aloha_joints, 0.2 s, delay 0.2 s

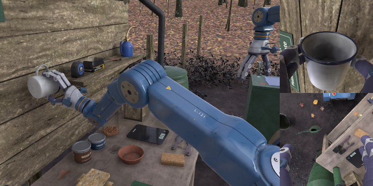R joints 162 0 80 0 -81 -90, 547 -225 449, 0 0 -100, 0 100 0, 126, tips 0 -75 146, 12 74 147, -12 74 147. L joints 123 27 71 18 74 -24, 744 595 449, 58 70 41, 34 25 -91, 74, tips 0 49 145, 12 -42 146, -12 -43 146. Torso joints 831. Camera -136 577 708, 87 -35 -34, -38 -93 0
[2.148, 0.472, 1.239, 0.321, 1.292, -0.420, 0.59, 0.000, 0.049, 0.145, 0.012, -0.042, 0.146, -0.012, -0.043, 0.146, 2.824, -0.001, 1.397, 0.000, -1.411, -1.571, 1.00, 0.000, -0.075, 0.146, 0.012, 0.074, 0.147, -0.012, 0.074, 0.147, 0.831]

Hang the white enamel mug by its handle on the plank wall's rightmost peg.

[2.062, 0.445, 1.039, 0.377, 1.163, -0.383, 0.47, 0.000, 0.030, 0.144, 0.012, -0.027, 0.145, -0.012, -0.027, 0.145, 2.824, 0.002, 1.397, -0.001, -1.411, -1.571, 1.00, 0.000, -0.075, 0.146, 0.012, 0.074, 0.147, -0.012, 0.074, 0.147, 0.831]
